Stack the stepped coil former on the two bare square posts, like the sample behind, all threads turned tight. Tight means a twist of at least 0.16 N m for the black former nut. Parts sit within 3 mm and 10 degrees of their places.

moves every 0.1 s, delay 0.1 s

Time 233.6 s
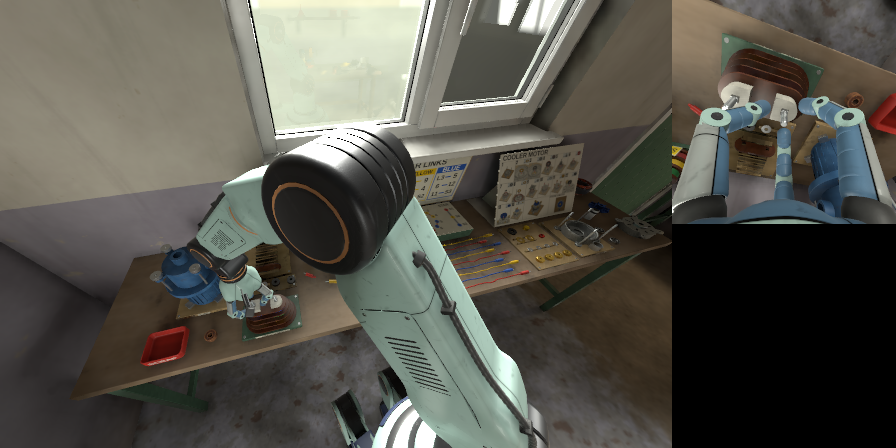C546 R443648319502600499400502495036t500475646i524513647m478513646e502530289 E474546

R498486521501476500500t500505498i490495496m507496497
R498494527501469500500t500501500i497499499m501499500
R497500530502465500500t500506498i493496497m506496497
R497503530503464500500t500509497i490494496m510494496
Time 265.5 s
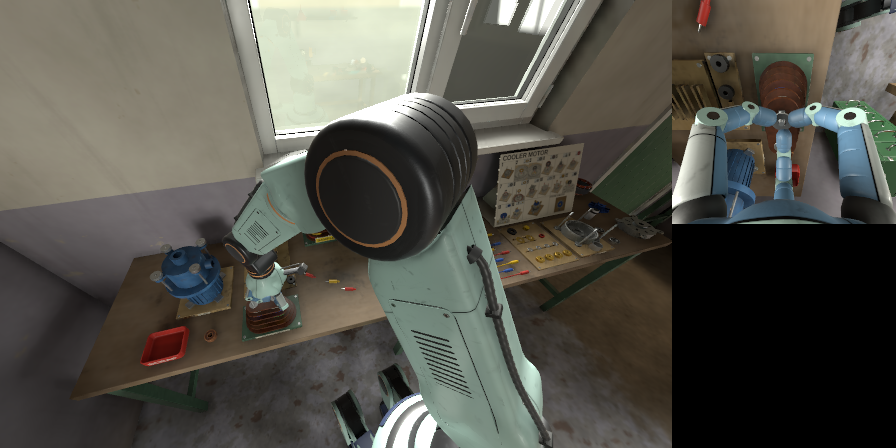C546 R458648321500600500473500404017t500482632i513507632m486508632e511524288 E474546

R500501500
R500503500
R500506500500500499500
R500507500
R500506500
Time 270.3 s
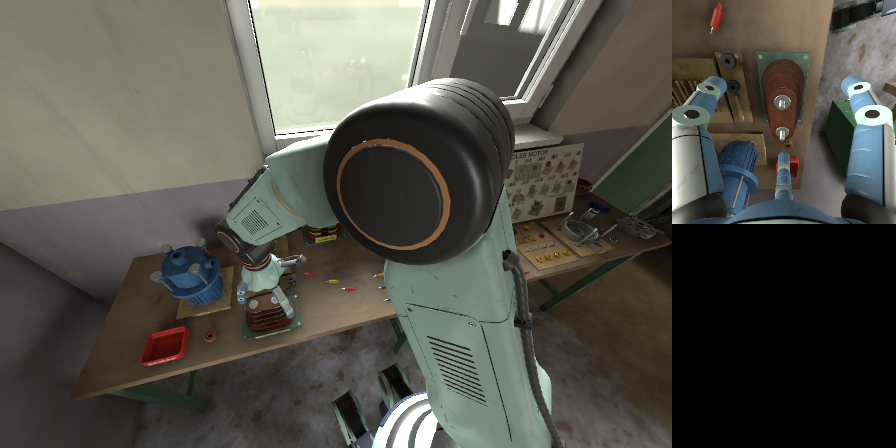C546 R458640321501600500473500404140t500422647i568539648m433539648e515521285 E474546

Rt500500499i500501499m500500499
R500500502500501500500t500513500i490495500m510494500
R501500505500502500500
R503500509500504500500t500511500i491495500m509495500
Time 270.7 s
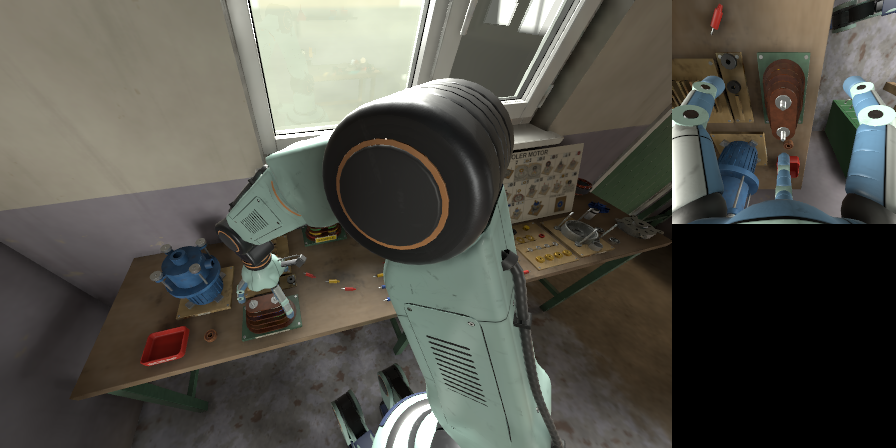C546 R458640322501600500472500404134t500425647i565538647m435537647e515521285 E474546

R505500513500506500500t500506499i492495499m509495499
R507500514500507500500t500505499i492495499m509495499
R509500514500507500500t500505500i491495500m509495500
R509500513500507500500t500506500i490494500m510494500
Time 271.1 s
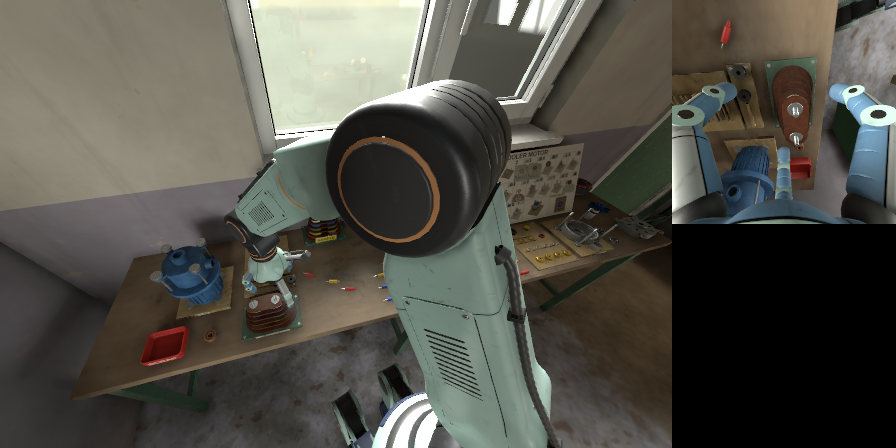C546 R461640327501600500464500407110t500435646i554531647m446531646e515522287 E474546

R509500513501507500500t500507500i490494500m511494500
R509501513501507500500t500508500i490494500m510494500
R508503513500507500500t500508500i490494500m510494500
R504507511500507500500t500508500i490494500m511494500
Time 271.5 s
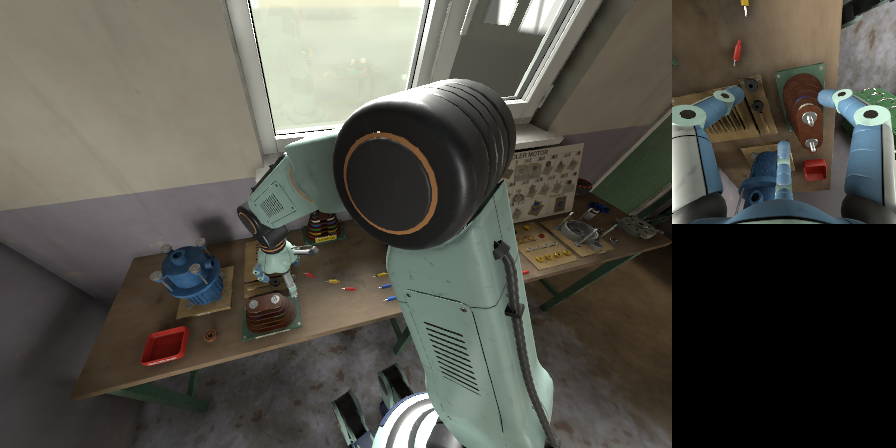C546 R465640333501600500454501411087t500444646i543525647m458524647e517522289 E474546

R501510510500507500500t500508500i490494500m511494500
R499511510500507500500t500508500i489494500m511494500
R498513509500507500500t500512500i489494500m510494500
R498514509500507500500t500512500i495497500m505497500
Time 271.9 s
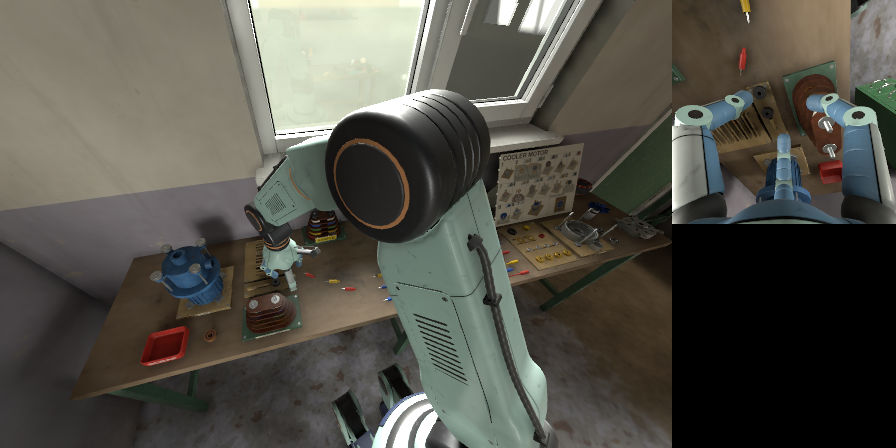C546 R465645338501600500445500417062t500454647i531518647m470517647e515525292 E474546

R498513509501507501500t500512500i495497500m504498500
R498513509501507501500t500512500m502499500
R498513509500507500500t500502499i493496498m506496498
R498514509500507500500t500503500i499499500m501499500
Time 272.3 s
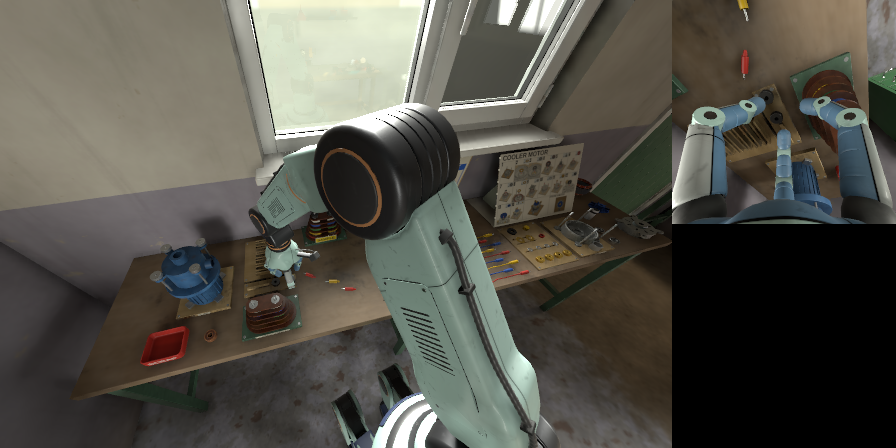C546 R464651342500600500436500423043t500469647i525514647m475514647e512529296 E474546

R498514509500507500500t500504499i495497498m505497498
R498513509500507500500t500511497i490494496m510495496
R498513509500507500500t500501500i499500500m501500500
R498513509500507500500t500499501i505503502m495503502
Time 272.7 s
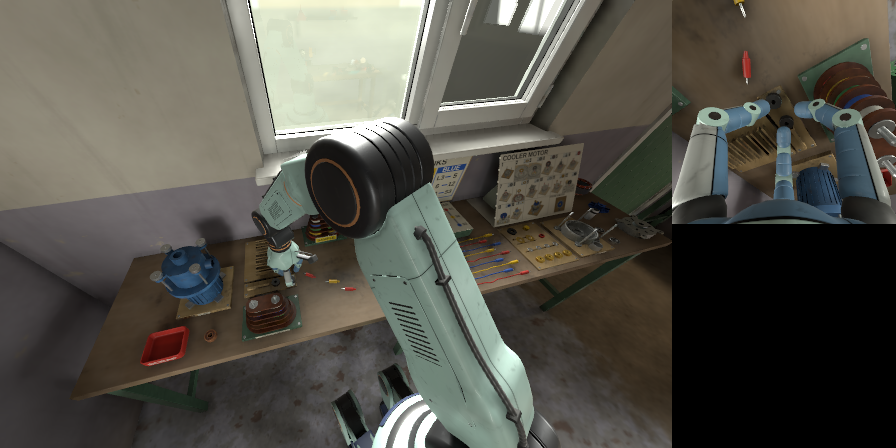C546 R463657346500600500428500431028t500475645i517510644m482510644e509533301 E474546

R498514509500507500500
R498513508501506501500
R498511507501505501500
R499509505500503500500
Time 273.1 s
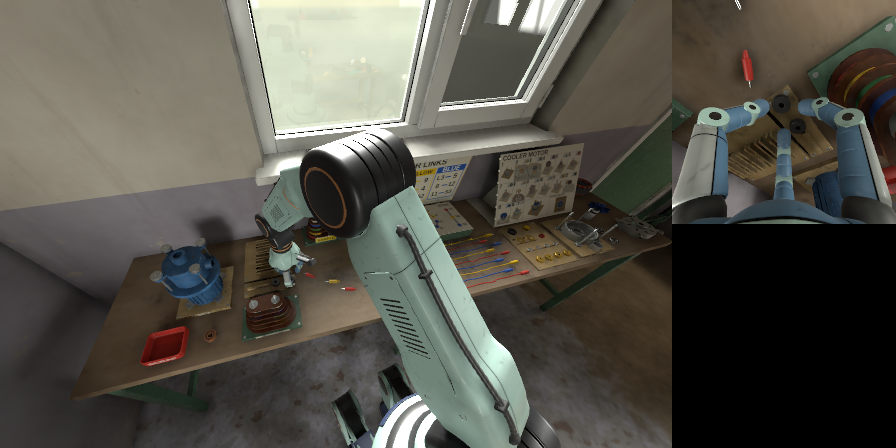C546 R463662349500600500421500438040t500472646i524514647m476514647e507538304 E474546

R500507503500502500500
R500504501
hold
hold
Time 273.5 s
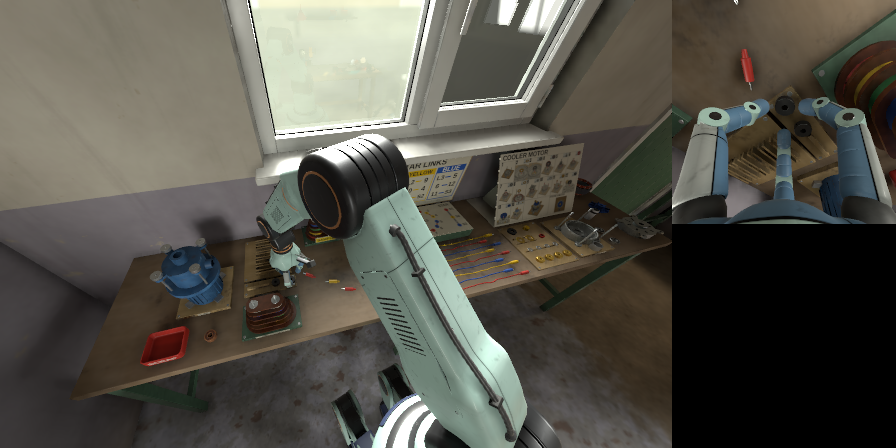C546 R462665351500600500420500440040t500472646i524514647m476514647e506540306 E474546

hold
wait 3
R499504500
R499509500
R499512500
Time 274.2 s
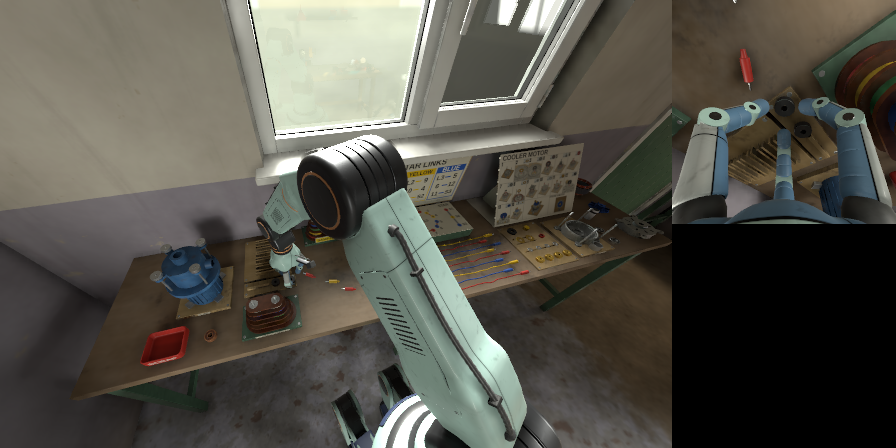C546 R462666350500600500420500440040t500472646i524514647m476514647e505540306 E474546

R499513501
R499512500
R500510500t500504500i495497500m504497500
R500507500
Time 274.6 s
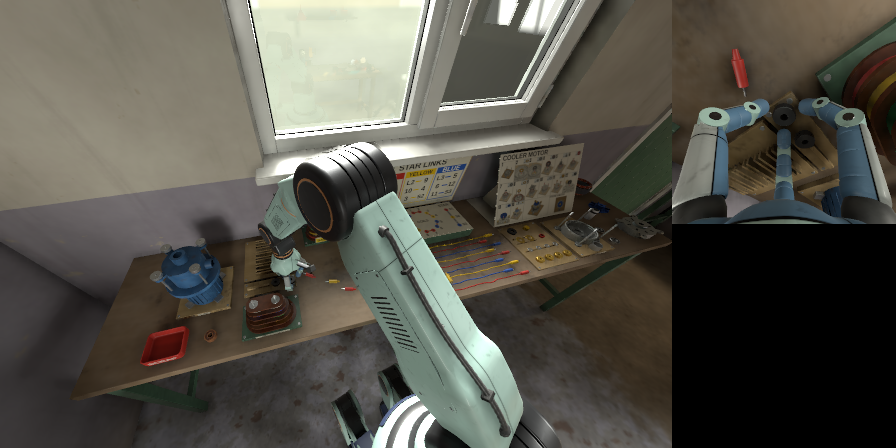C546 R462672350500600500420500440040t500472646i524514647m476514647e503544308 E474546

R500504500t500504500i495497500m505497500
R500503500t500504500i499499499m504498500
Rt500504500i499500499m504498500
Rt500504500m504498500
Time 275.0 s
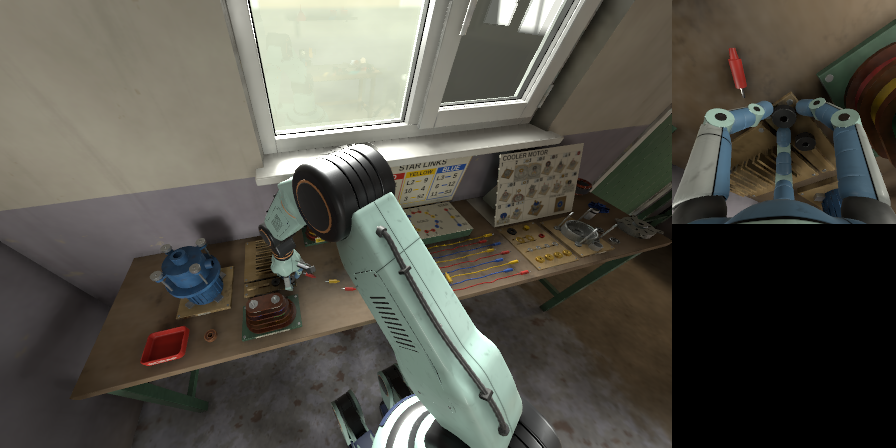C546 R461672351499600500420500440031t500478646i522512647m480511646e503545309 E474546

Rt500504500m504498500
Rt500504500
Rt500504500m504498500
Rt500502499i495498498m503498499
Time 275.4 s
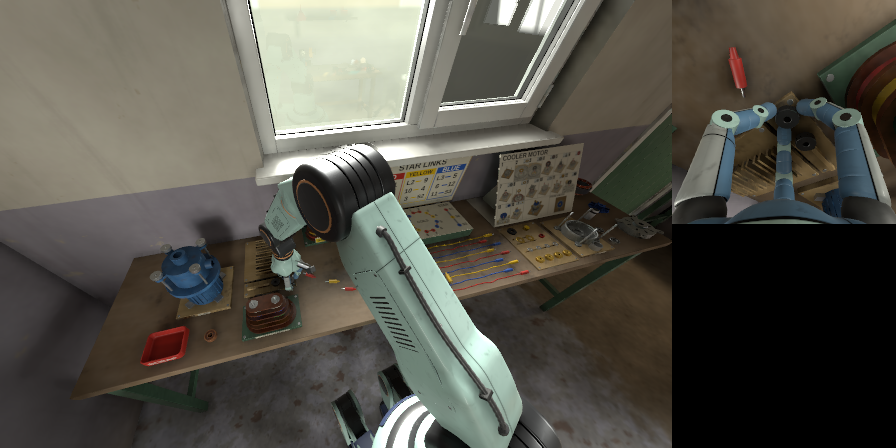C546 R461672351499600501420500440027t500481647i522513647m483510646e503545309 E474546

Rt500508496i488493495m509494495
Rt500513493i481489491m515491491
R500500500t500514493i480488490m516491491
R499496500
